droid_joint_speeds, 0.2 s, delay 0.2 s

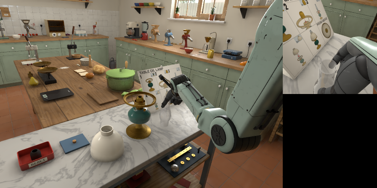R joints 20 5 94 -21 -57 73, 621 -236 151, 48 10 -87, 21 -98 0, 36, tips 20 18 149, 20 93 150, 8 53 90, -13 49 79. Torso joints 795. Camera -26 415 614, 74 -53 -41, -56 -82 4

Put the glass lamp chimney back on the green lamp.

[0.00, 0.00, 0.00, 0.00, 0.00, 0.00, 0.73, 0.002, 0.005, 0.000, 0.001, -0.016, 0.000, 0.000, 0.000, 0.000, 0.000, 0.000, 0.000, 0.000]
